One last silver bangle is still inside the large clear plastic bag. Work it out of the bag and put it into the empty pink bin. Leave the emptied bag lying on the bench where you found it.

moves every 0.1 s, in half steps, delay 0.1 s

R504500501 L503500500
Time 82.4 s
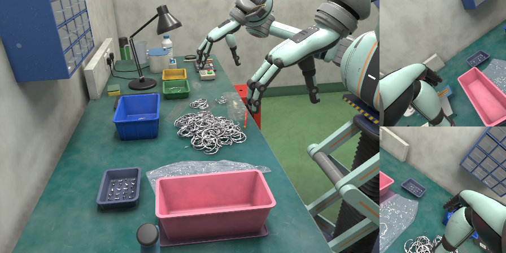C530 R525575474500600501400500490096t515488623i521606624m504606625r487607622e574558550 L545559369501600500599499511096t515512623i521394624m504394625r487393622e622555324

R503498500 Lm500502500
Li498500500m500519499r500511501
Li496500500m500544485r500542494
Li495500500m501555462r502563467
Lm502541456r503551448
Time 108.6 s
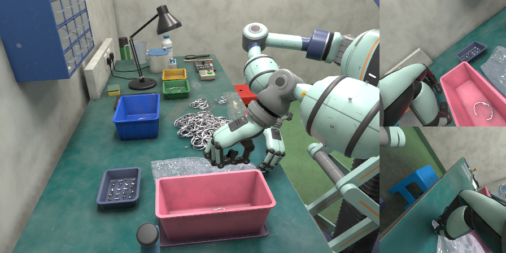C530 R562655442466594493519500402000t518539625i523552626m505548626r487547621e568570540 L522604379500600500600500509010t517471606i518435608m506457574r490460566e610571327

Rt498485500i500518500m499521500r500517500
Rt499483500i499518499m500516500
Rt499490500i499510498m500508500r501509499
Rt500497500r500506500
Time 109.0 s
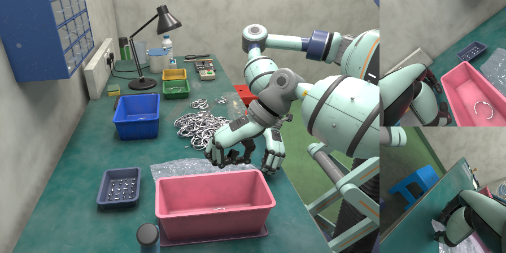C530 R562656442466594493519500402026t515526625i522567626m504568626r487565622e567571540 L522604378500600500600500509010t517471606i518435608m506457574r490460566e610571327

Rr500504500
hold
hold
hold
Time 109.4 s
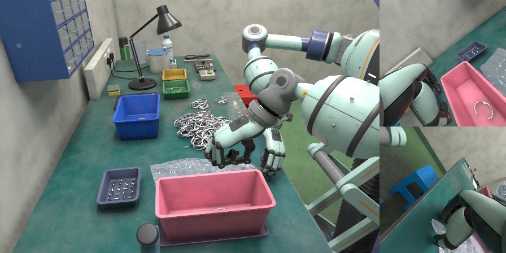C530 R562656442466594493519500402032t515523625i520571625m504570625r487571622e567571540 L522604378500600500600500509010t517471606i518435608m506457574r490460566e610571327

hold
hold
hold
hold
R504502501
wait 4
R506498500
R504488498
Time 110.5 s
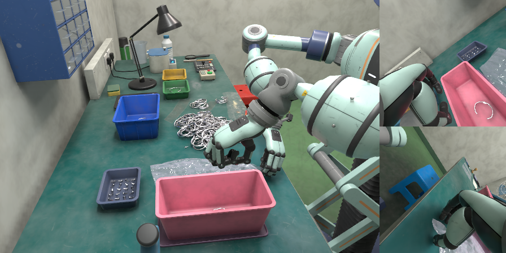C530 R562656442466594493519500402032t515523625i520571625m504570625r487571622e567571541 L522604378500600500600500509010t517471606i518435608m506457574r490460566e610571327

R503476500501502499500
R501456499501504496500
R500434497501504496500
R500414497500504494500
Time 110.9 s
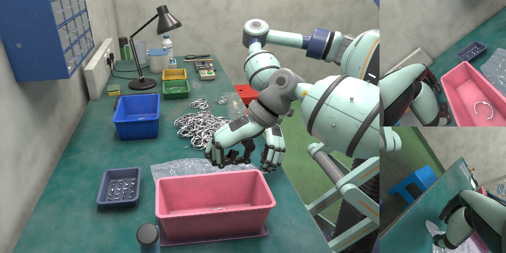C530 R562649442468595494517500401032t515523625i520571625m504570625r487571622e568566540 L522604378500600500600500509010t517471606i518435608m506457574r490460566e610571327

R500408497501504493500
R500416497501504493500
R505432497501504496500e535396461
R515456489501502496500e549370412
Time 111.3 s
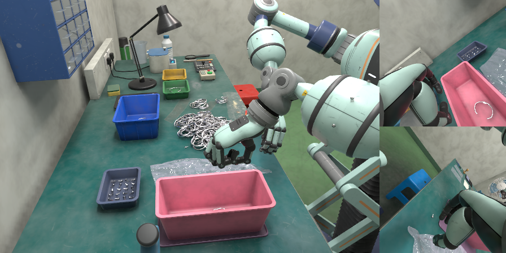C530 R560631441472596496514500401032t515523625i520571625m504570625r487571622e574545539 L522604378500600500600500509010t517471606i518435608m506457574r490460566e610571327

R511472491e576344358
R501482501501502499500e570386374
Re537448426
hold
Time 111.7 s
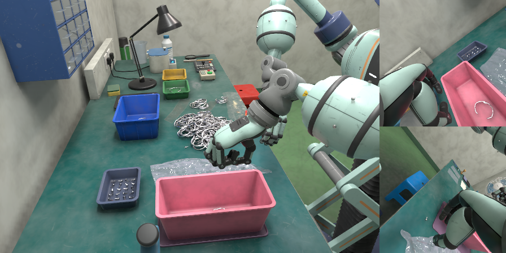C530 R560624441473596497513500401032t515523625i520571625m504570625r487571622e588517520 L522604378500600500600500509010t517471606i518435608m506457574r490460566e610571327

hold
hold
hold
hold
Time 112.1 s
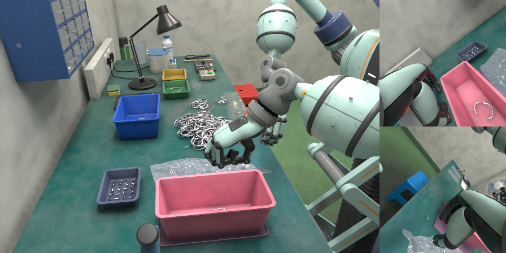C530 R560625441474596497513500401032t515523625i520571625m504570625r487571622e588517520 L522604378500600500600500509010t517471606i518435608m506457574r490460566e610571327

R506502500
hold
hold
hold
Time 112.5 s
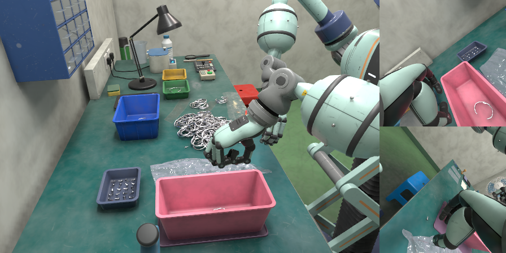C530 R560625441474596497513500401032t515523625i520571625m504570625r487571622e589516518 L522604378500600500600500509010t517471606i518435608m506457574r490460566e610571327

hold
hold
hold
hold
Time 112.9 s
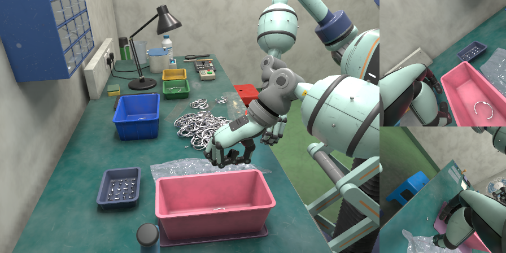C530 R560625441474596497513500401032t515523625i520571625m504570625r487571622e589516518 L522604379500600500600500509010t517471606i518435608m506457574r490460566e610571327

hold
hold
hold
hold
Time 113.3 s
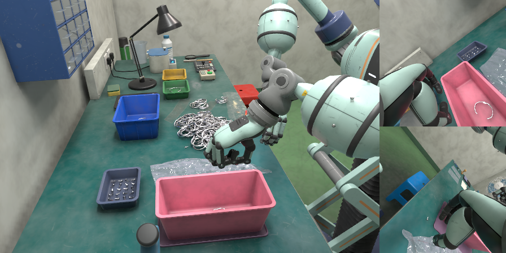C530 R560625441474596497513500401032t515523625i520571625m504570625r487571622e589516518 L522604378500600500600500509010t517471606i518435608m506457574r490460566e610571327

hold
hold
hold
hold
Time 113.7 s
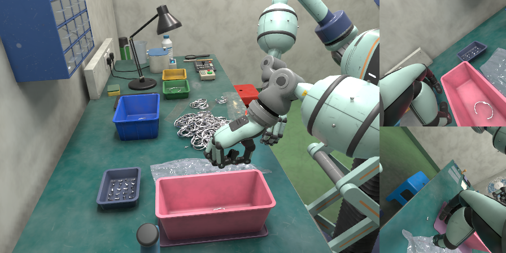C530 R560625441474596497513500401032t515523625i520571625m504570625r487571622e589516518 L522604378500600500600500509010t517471606i518435608m506457574r490460566e610571327

done
